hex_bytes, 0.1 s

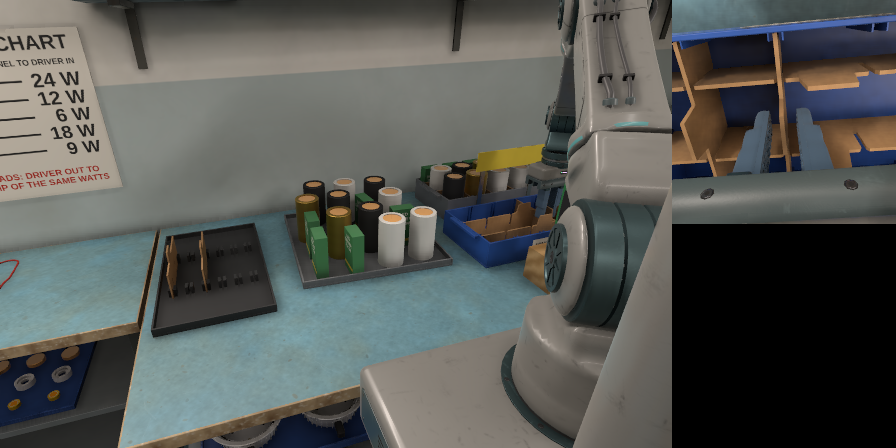R 483 419 855, 0 100 0, -95 0 -31, 20. Base. Camera 486, -1 45 89, 100 3 0

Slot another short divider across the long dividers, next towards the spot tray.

801809756800800800D10800800800
